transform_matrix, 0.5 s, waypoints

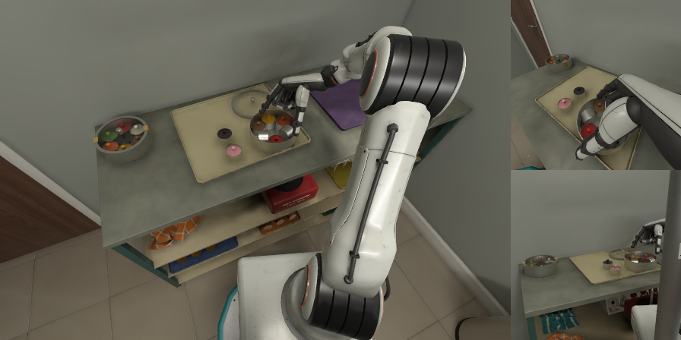R 621 21 131, -38 42 -82, 76 64 -2, 92, tips 21 -12 176, 24 142 178, 1 61 105, -16 57 94, -31 55 84. Camera 13 150 716, 56 -4 -82, -8 -100 0
matrix: -0.523 0.764 -0.377 0.621 0.635 0.645 0.425 0.021 0.568 -0.017 -0.823 0.131; gripper: 0.092; thumb: 0.021 -0.012 0.176; index: 0.024 0.142 0.178; middle: 0.001 0.061 0.105; ring: -0.016 0.057 0.094; little: -0.031 0.055 0.084

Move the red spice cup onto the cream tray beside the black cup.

matrix: -0.520 0.767 -0.376 0.621 0.638 0.641 0.426 0.021 0.568 -0.018 -0.823 0.131; gripper: 0.099; thumb: 0.021 -0.016 0.176; index: 0.022 0.149 0.176; middle: 0.000 0.062 0.105; little: -0.030 0.055 0.084
